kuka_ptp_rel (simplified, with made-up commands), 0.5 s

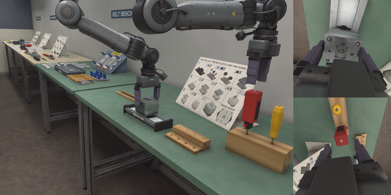R joints -1 3 15 99 20 -100 50, 404 -389 267, 0 0 -100, -100 -9 0, 64. L joints -11 -6 -33 76 31 -67 93, 279 33 89, 0 0 -100, 100 0 0, 94. Torso joints 761. Base. Camera -308 -766 408, 56 77 -29, 81 -58 4

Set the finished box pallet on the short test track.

L: PTP_REL {A1 -0.09, A2 4.20, A3 -5.56, A4 8.55, A5 4.15, A6 -7.34, A7 0.85}
L: GRIP(94.0)
